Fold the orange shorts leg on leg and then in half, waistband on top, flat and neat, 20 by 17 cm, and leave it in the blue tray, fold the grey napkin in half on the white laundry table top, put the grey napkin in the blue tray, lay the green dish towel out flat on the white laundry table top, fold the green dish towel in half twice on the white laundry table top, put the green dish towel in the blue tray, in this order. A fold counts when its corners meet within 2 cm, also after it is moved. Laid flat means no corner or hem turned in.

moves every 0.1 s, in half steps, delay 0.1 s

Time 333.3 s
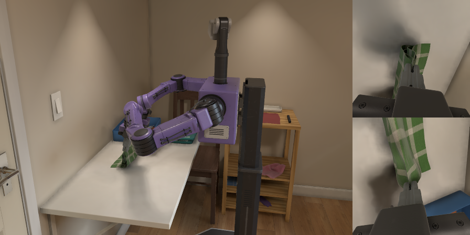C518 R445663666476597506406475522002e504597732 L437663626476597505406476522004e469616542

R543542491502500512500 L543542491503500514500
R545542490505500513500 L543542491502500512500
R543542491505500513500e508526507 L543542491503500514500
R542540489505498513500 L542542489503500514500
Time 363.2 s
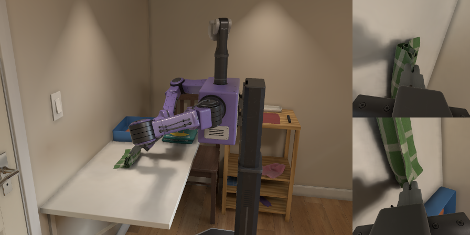C518 R451668661433573515429432516004e503603731 L444667625434573516429432516004e468604537

R538538491504500516500e498542488 L538538491502500517500
R537538492504500516500 L537536492502500517500
R535536493503500514500 L534534491503500514500
R533530494502500512500 L530530493503500510500
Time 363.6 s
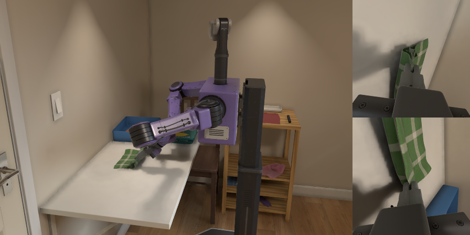C518 R458674659427566517435425514004e503609729 L450674624427566517436425514004e468608539

R530526493503500510500 L529526491502498508500
R527522495502500508500 L528524492502498508500e499522516
R519516497 L520516496
L510508497500500504500
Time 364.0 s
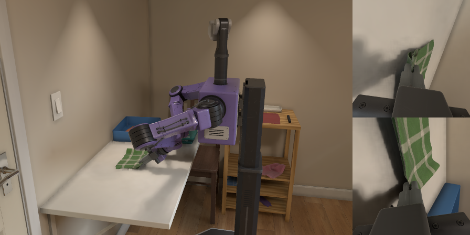C518 R463679658423561517440421513004e503615727 L455679623423562518440421513004e467611542

L502502499
hold
R500500500
hold
